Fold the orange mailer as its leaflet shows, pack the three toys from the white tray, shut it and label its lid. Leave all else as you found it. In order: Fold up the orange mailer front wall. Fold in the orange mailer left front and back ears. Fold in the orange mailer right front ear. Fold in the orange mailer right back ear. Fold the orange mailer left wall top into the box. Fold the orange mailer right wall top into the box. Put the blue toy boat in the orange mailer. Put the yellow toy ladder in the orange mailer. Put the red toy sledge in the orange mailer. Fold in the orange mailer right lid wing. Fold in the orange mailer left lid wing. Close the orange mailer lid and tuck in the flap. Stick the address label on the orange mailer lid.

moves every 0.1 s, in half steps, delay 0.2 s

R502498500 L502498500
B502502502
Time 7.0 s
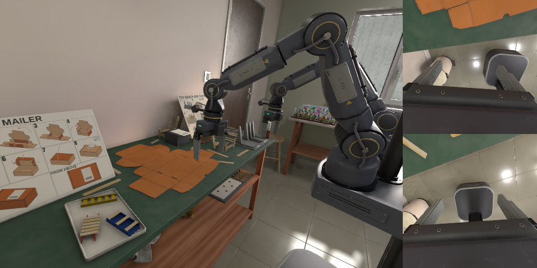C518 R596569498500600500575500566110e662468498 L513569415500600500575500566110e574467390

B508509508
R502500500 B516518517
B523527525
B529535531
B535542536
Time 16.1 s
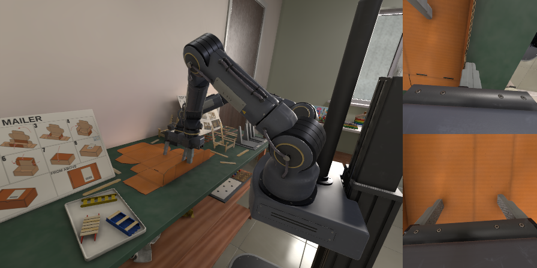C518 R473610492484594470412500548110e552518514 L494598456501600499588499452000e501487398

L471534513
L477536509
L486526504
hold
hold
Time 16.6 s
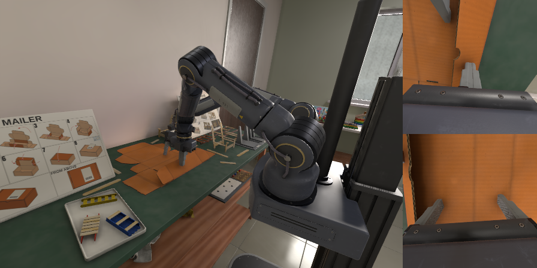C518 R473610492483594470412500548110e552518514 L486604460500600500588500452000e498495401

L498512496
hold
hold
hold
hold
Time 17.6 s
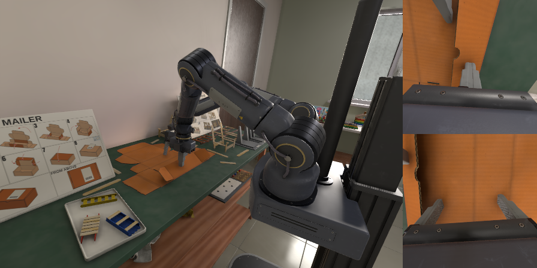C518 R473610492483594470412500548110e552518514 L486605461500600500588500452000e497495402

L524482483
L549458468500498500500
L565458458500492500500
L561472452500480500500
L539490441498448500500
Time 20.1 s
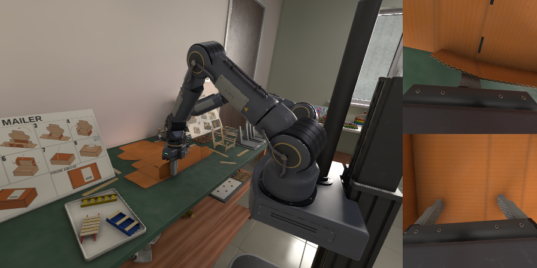C518 R473610492484594470412500547110e552518514 L481608448500600499548501588000e505488406

L453498492e476516483
L426500473e464520468
L426500454e465516460
L418492455e467516460
L409488467e468520466
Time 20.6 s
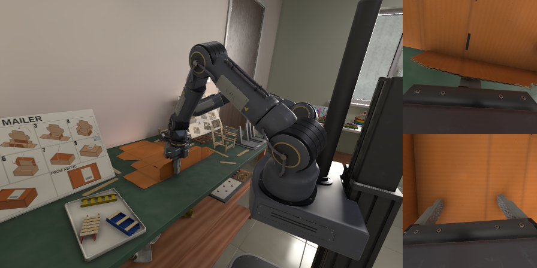C518 R473610491483594469412500548109e552518514 L480608448501600500548500588000e504489405

L398484476e469528474
L395482482e472534481
L390480487e472542485
L388484491501498506500e471552493
L400512508
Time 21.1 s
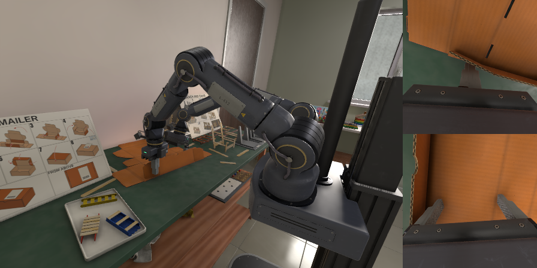C518 R472610490482593468412500548110e552518514 L458606440503600500548499587000e495495396

L424538521
L454540524
R497504504500500500500 L498504504500500500510 B500500500
L500504504500500498505
hold
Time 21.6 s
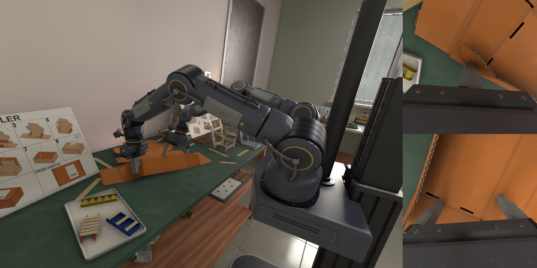C518 R473610488481593468411498546110e552519514 L440605437503600498548501588000e490507396

hold
hold
R500488502 L511492493
R496472502500502500500 L521474477
R492470503500510500500 L528444479
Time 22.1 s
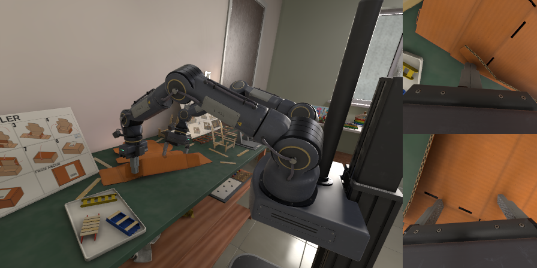C518 R473610488481593468411498546110e552518514 L440604436504600496548501588000e490506396

R488482503502518498500 L527422493500504502500
R484494504502524498500 L514428531502520504500
R481500506500528500500 L498446571504538503500
R481504508500528500500 L490470600504554503500
R481504506500528498500 L487496610505560505500
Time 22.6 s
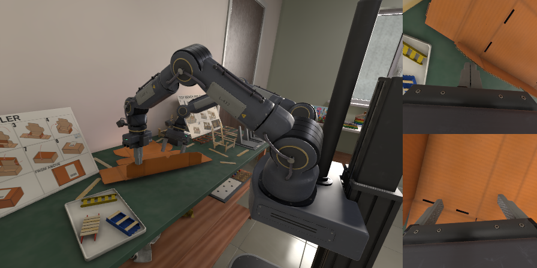C518 R469605489479593471418499557110e551514512 L444590435502600498553501585000e495493391

R480504504502528498500 L491536592504546503500
R480502504502526498500 L493572555502524502500
R482500504502526500500 L496590531502510502500
R484502504500526500500 L500590518
R490500503500516500500 L503558508
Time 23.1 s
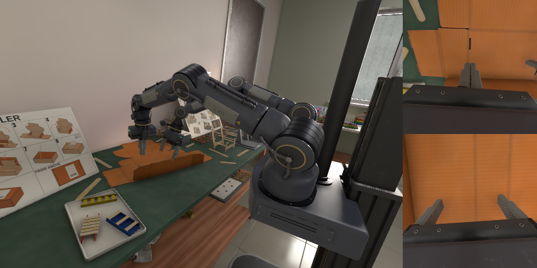C518 R463606491474594478435500576110e548514508 L441594458499600500582500557000e494508405

R498500500 L502520500
hold
L502498498
hold
hold
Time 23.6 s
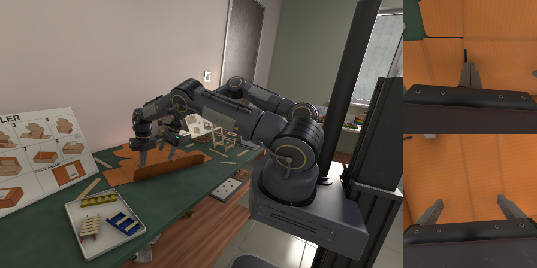C518 R461606492471594481445500583110e547513506 L441607460499600501583501555000e493517408

R502498498
R504498498 L504498498
hold
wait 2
R502510498 L502510498
R502520498500502500500 L502522498
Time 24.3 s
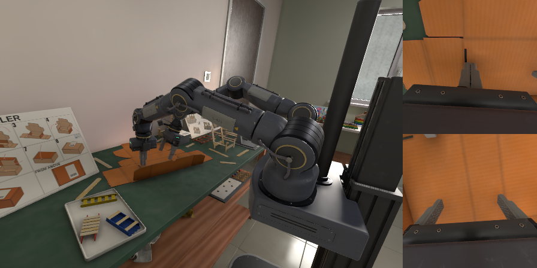C518 R461606492472594481445500583110e547513506 L441607460499600501583501555000e493516408

R502520500 L502522498
R502514500500500500500 L502514500
R504506500500496500500 L508506497500496500500
R508506499500492500500 L517506494500494500500
R514506498500488500500 L527506491500490500500
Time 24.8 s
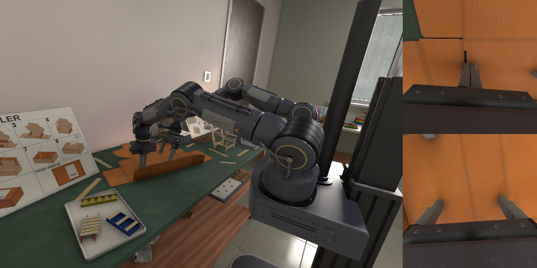C518 R461610492471594481445500584110e546515506 L441611460498600501583501556000e492519408

R518506498502484500500 L537506488500484500500
R524506495502482498500 L544506485500482500500
R525506493502480500500 L550506480500480498500
R529506487500478500500 L557506475500478498500
R530506484500476500500 L561506473500478498500
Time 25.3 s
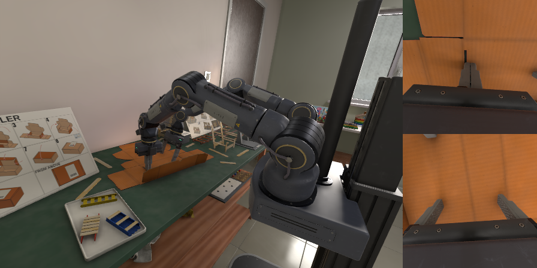C518 R465610491474594478435500576110e548515508 L449611457498600501575501566000e493511407

R532506482502478500500 L563506470498478498500
R534506478502478500500 L565506470498478498500
R533506476500480500500 L561506471500480498500
R528504481500482500500 L553504473500482500500
R519494488 L532494484
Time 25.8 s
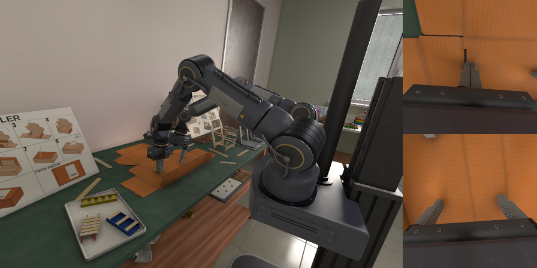C518 R472610487479594473420500560110e551514511 L464611450498600501560501580000e498498405

R509480493 L511480491500496500540
R502454496 L482452488500494502540e501476474
R500434498 L461436474500490504540
R502430498 L433452460503484510540
R504430500 L409480448506478513540
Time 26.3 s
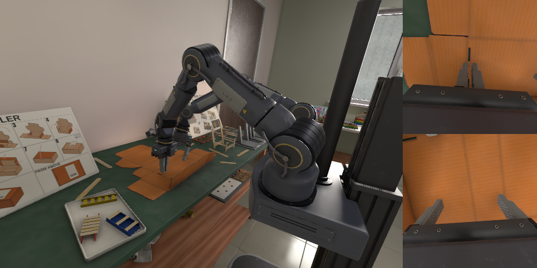C518 R475603484481594472417500556110e553510512 L466604446497600501553501585014e501491402

R508432499 L401496445506476515540
R516430498502498498500 L398496442504476516540
R528436497506496497500 L401496443504476516500
R538442497507494495500e528458497 L399496444506474515500
R546446499509494495500e530458496 L399496444506474515500
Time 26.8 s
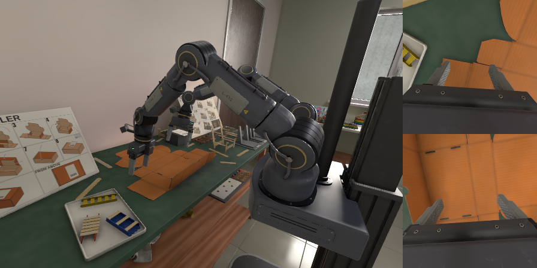C518 R477585484482594473417500555110e558498511 L441599433484599503534503594086e497490393

R548448498509494493500 L401496443504476516500
R548448496509494493500 L401496443504476518500
R548450498509494495500 L405504447506476515500
R550448498509494495500 L423528461503484512500
R546450499509496495500 L443548477501492506500
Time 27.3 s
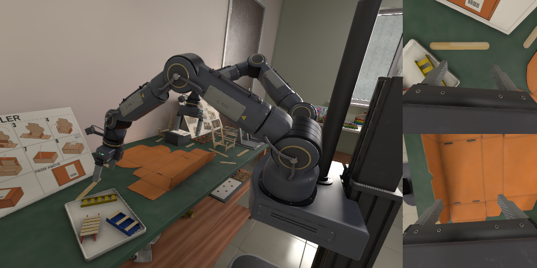C518 R489570484488597480414500550110e567485508 L413599417470595502510501599090e491498388

R528472499505498495500 L471536491
L494512497500500502500
hold
hold
R502498500
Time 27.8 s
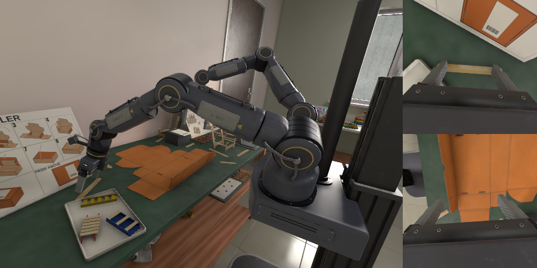C518 R497562483492599485412500548110e574477506 L402607413466594501504500600090e485512387

hold
hold
R502498502
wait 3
L504510500
L506520497
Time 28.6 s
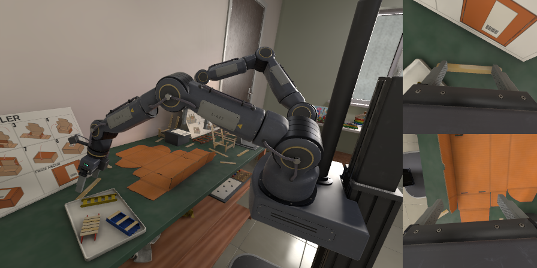C518 R497562484492599485412500548110e574477506 L402606413466594501505500600090e485511387

L504520498500498500500
L502514500
hold
L504504498
hold
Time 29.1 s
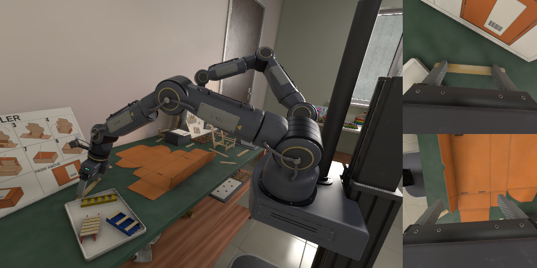C518 R497562484492599485412500548110e574477506 L402610413466594501504500600090e485513387

hold
L510504501500510500500
L517504506500520500500
L519504508500524498500
L521504508500524498500
L523504507500526500500
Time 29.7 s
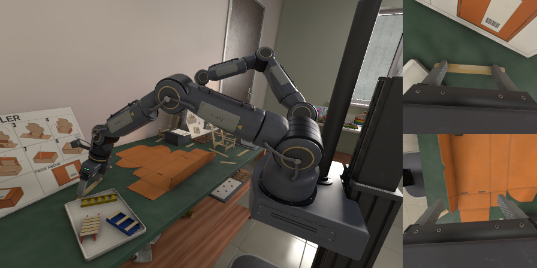C518 R497562484492599485412500548110e574477506 L404610413465594504511500599090e485512386

L525504509500530498500
L525504509500532498500
L523504509500530500500
L524504511500526498500
L524502511502526498500
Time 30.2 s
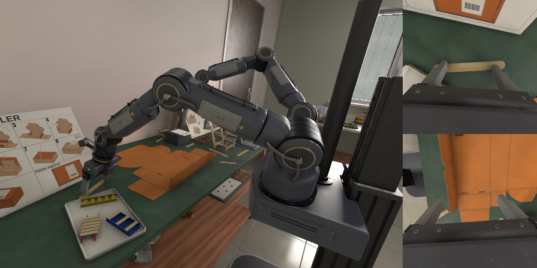C518 R497562484492599485412500548110e574477506 L408610415467594512536501593090e485509380

L521502510502524498500
L519500508502522498500
L515486504502514498500
L505468507502504500460
L492454535505494505460
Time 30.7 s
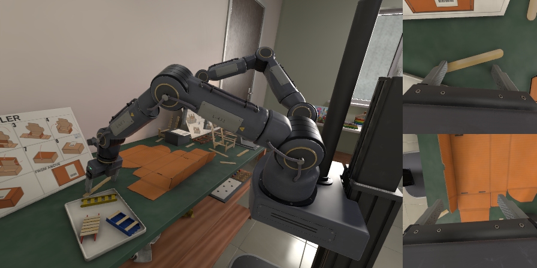C518 R497562484492599485412500548110e574477506 L413610418471594518556501583090e485507376

L486458568507490511460
L477472591510490517500
L474490600513492521460
L472498606513492525460
L472502602513492525460
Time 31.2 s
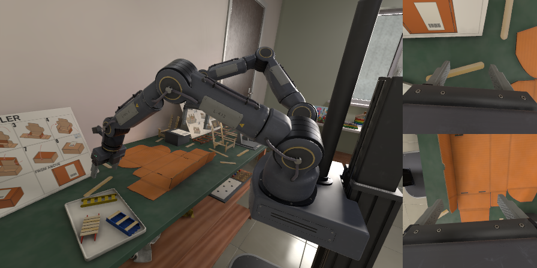C518 R497562484492599485412500548110e574477506 L411602431464591522553500585071e487504383

L472522588512494519460
L476542565510496515472
R502498498 L486540536
L497526510
L513508488
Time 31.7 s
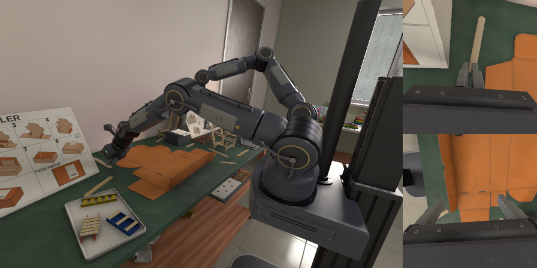C518 R497562484492599485412500548110e574477506 L403606456447580529548500588000e489517401

L529504476
L537504473
L537504473
L537504471
L537504471
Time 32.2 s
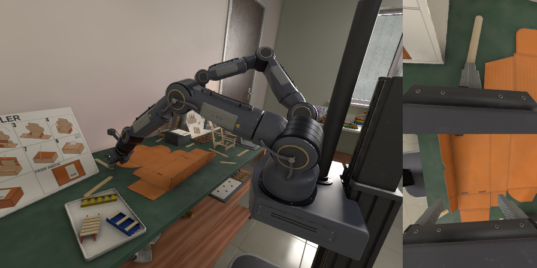C518 R497562484492599485412500548110e574477506 L407609454445578530547500588000e490515402

L539504473
L535500476
L526484483
L515462490494504503500
L509450495474528515500
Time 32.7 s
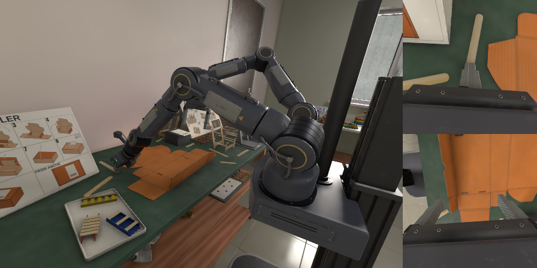C518 R497562484492599485412500548110e574477506 L416609448445578530548500588000e493505403

L509452495451552528500
L507456495438562534500
L505456495434564534500
L507462495433560530500
L507466495431560528500
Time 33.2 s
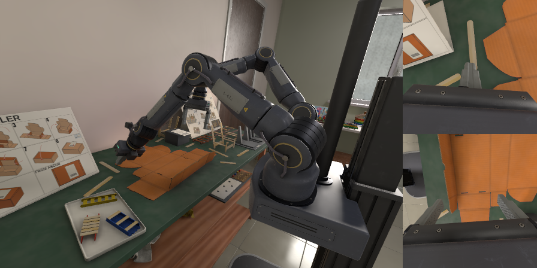C518 R497562484492599485412500548110e574477506 L418598446440577524570535563000e502496409

L505472495428558525500
L505474495426556521500
L507478495424556519500e518496514
L507482493424554517500e511498509
L507486493423552513500e502500502
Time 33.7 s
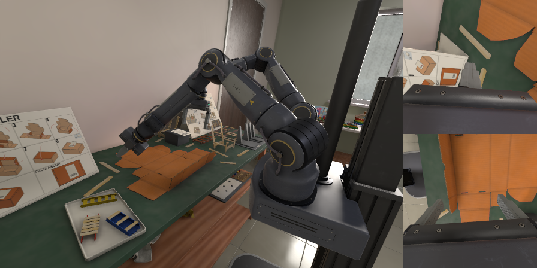C518 R497562484492599485412500548110e574477506 L420590445431572511569570482000e513492420

L508490497420550508500e496502498
L505492495418552504500
L505496495424548501500
L503498496452528502500
hold
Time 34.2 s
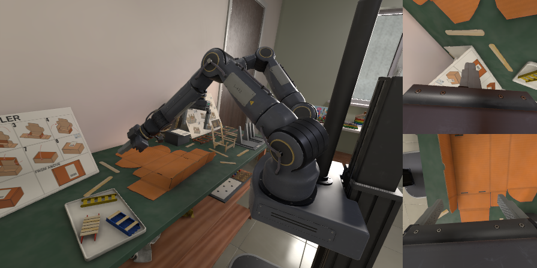C518 R497562484492599485412500548110e574477506 L421586444425566496535533412000e514492420

L502498498498502500500
hold
hold
hold
L502498496
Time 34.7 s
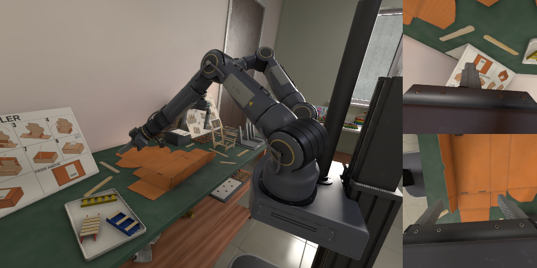C518 R497562484492599485412500548110e574477506 L421586444424564491522513403000e514493421

L501498494500498500500 B500500499
L501498494 B500500498
L501500492 B500500497
L501500490 B500500497
L499498490500498500500 B500501496
L499498488 B500501495
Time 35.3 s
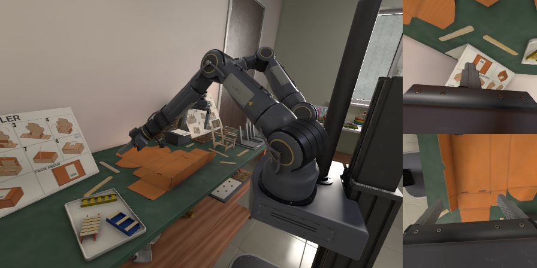C518 R497562484492599485413500549110e575477506 L422586443424564491522513403000e514492421

L500498484500498500500 B500501494
L500498482500496500500 B500500493
L500498482 B500500493
L498500480500496500500 B500501492
L497500478 B500501491
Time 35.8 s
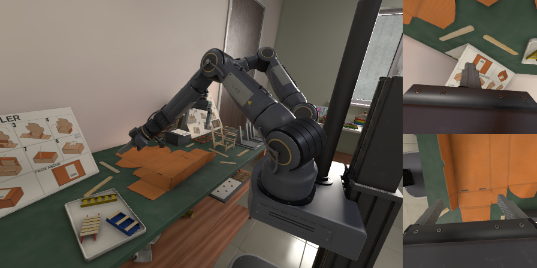C518 R499562486492599485414500551110e577477506 L422586444424564491523513403000e514492422

L497498476500496500500 B500501491
L499498474500496500500 B501501491
L499498472500496500500 B501501489
L497498472500496500500 B500501488
L496498470500494502500 B500501488
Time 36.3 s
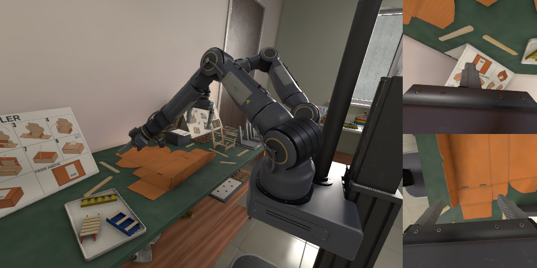C518 R502562489491599486415500553110e580477507 L421586443424564491523513403000e514491423

L496498466500494502500 B500501487
L496500468500496500500 B500501487
L498498466500494500500 B500501486
L498498464500494500500 B500502485
L495498462500494500500 B500502485
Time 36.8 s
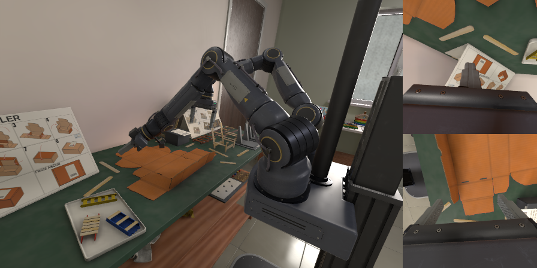C518 R505562494490599486418500558110e584477507 L421586443424564491522513403000e514490426

L495498462500494500500 B500501484
L495498460500494500500 B501501483
L495498458500492500500 B501502483
L495500456500492500500 B500502483
L495500454500492500500 B500502482
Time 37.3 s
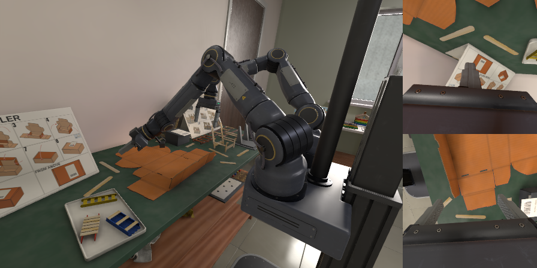C518 R511562499490599487422500562110e590477507 L422586444424564491522513403000e514489429

L497498454500492500500 B500502481
L495498454500492500500 B500502480
L494500452500492500500 B500501481
L494498452500492500500 B501501480
L494498448500492500500 B501502479
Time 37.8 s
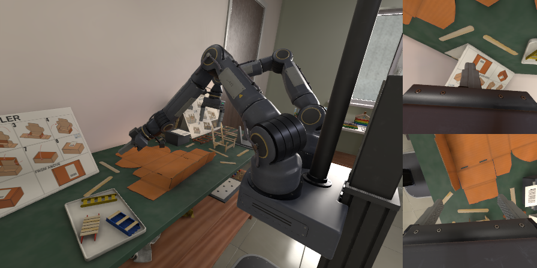C518 R517562504489599487427500568110e597477507 L422586444424564491523513403000e514488433

L494498448500492500500 B500502479
L494500446500492500500 B500502479
L496498446500492500500 B500502478
L494500446500490500500 B500502477
L493500444500490500500 B501502477
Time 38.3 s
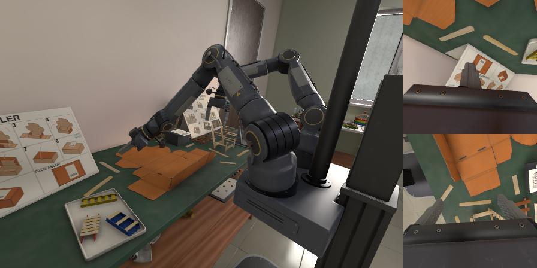C518 R524562510488599488432500573110e604477506 L422586444424564491522513403000e515487437

L493498444500490502500 B501502477
L493498444500492500500e498508504 B500502477
L493498442500492500500 B500503476
L495498442500490500500 B500503476
L491500441500490500500 B501502476
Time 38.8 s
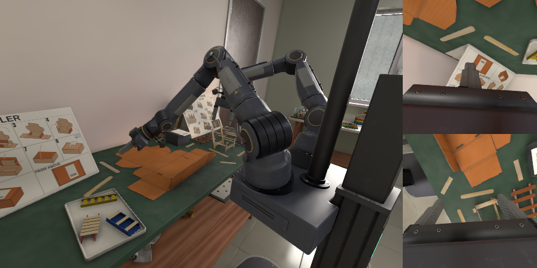C518 R533562515487599489439500579110e612477505 L422586444424564491522513403000e516488444

L493500440500490500500e485500492 B501502476
L493498442500490500500e485500492 B500502476
L493498440500490500500e480496486 B500502476
L492498436500490500500e474492481 B500502475
L493500438500490500500e471490477 B501503475
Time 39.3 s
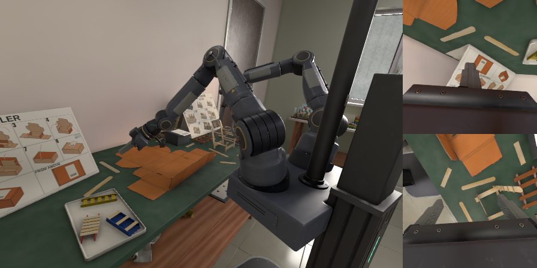C518 R543562520486599491447500585110e621477502 L422586444424565491522513403000e516487448

L493500438500490502500e471490475 B501503475
L493500438500490500500e473492477 B500502475
L495500440500490500500 B500502475
L495496440500490500500 B500502475
L491500439500490500500 B501502475
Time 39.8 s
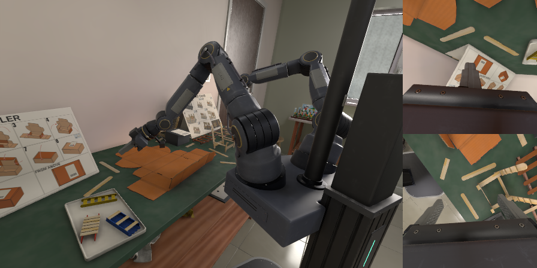C518 R553562524485599492455500589110e629477499 L422586444424564491522513403000e511484449

L491500441500490500500 B501502475
L493498440500490500500 B500503475
L493498438500490500500 B500503474
L492498436500488500500 B500502474
L493500440500488500500 B501502475
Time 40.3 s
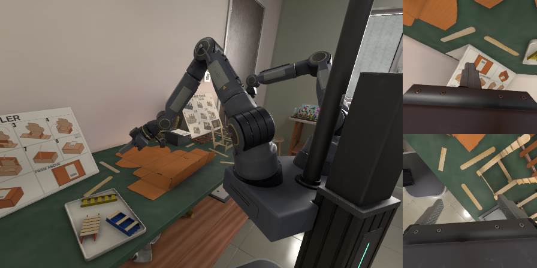C518 R564562527484599494464500593110e637477495 L422586444424564491522513403000e506481449

L493498442500490502500e480498482 B501502476
L493498442500490500500e478496481 B500502476
L493498438500490500500e477494479 B500502475
L493498440500490500500e477496479 B500503475
L493500442500490500500e477498479 B500503476
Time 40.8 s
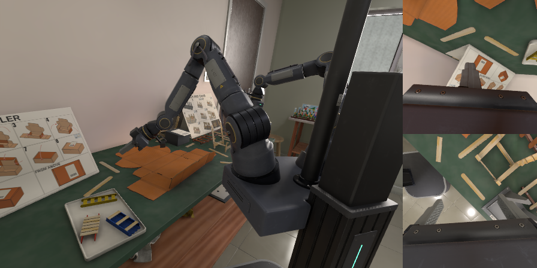C518 R575562529484599495473500596110e645477490 L422586445424564491522513403000e503479451

L491498445500492500500e480496480 B501502477
L493498442500492500500 B501502476
L495498444500490500500 B500502476
L493498444500490500500 B500502477
L491498445500490500500 B500502478
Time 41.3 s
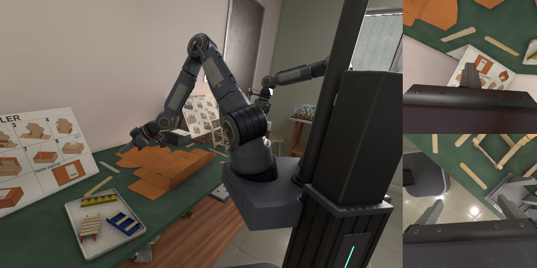C518 R586562530483599497482500598110e652477485 L422586445424564492522513403000e500478453

L494500446500492500500 B501502477
L494498448500492500500 B501502478
L494498448500492500500 B500502478
L494498446500490500500 B500502478
L494498448500490500500 B500502479
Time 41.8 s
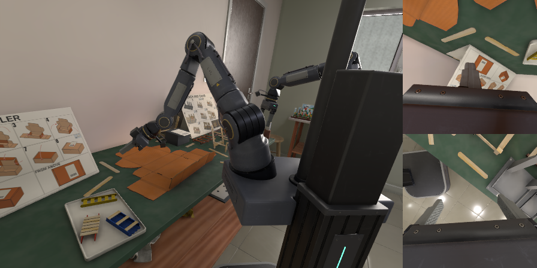C518 R596562530483599498490500600110e658477479 L422586445424564492522513403000e498476454

L494498450500492500500e486502488 B500502480
L494498452500492500500 B500502480
L494498452500492502500 B501502481
L495498454500492502500 B501502481
L495500456500494500500 B500502482
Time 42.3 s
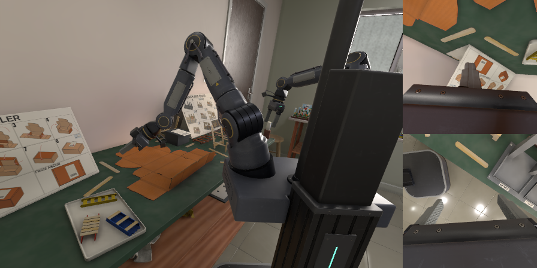C518 R606562529483599499498500600110e663477473 L422586445424564491522513403000e496476457

L495498456500494500500 B500501482
L495498456500492500500 B500501482
L495498460500492500500 B500502483
L495500462500494500500 B500502484
L493500463500494500500 B501501485
